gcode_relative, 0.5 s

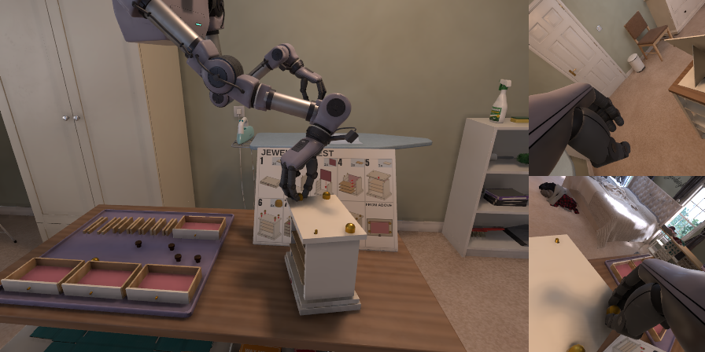R 514 -283 1028, 0 -1 -100, -72 -70 0, 11, tips 15 33 124, 21 59 125, 5 60 126, -12 43 55, -28 40 51. L 447 299 1191, 11 6 -99, -99 8 -10, 25, tips 15 -27 124, 22 -67 125, 5 -66 125, -13 -67 122, -32 -68 110. Base. Camera 646 -952 1329, -30 89 -35, 95 31 -2

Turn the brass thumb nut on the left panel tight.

T1 G91 G1 X-0.5 Y-1.0 Z1.0 A0.1 B0.1 C4.9 S15.1
T1 M100 (thumb) -0.7 -15.3 4.3
T1 M100 (index) 0.1 8.4 2.4
T1 M100 (middle) 0.0 10.9 4.5
T1 M100 (ring) -0.1 -0.6 1.2
T1 M100 (little) -0.2 -1.1 0.0
T2 G91 G1 X0.0 Y0.0 Z0.0 A0.0 B0.0 C0.0 S24.8
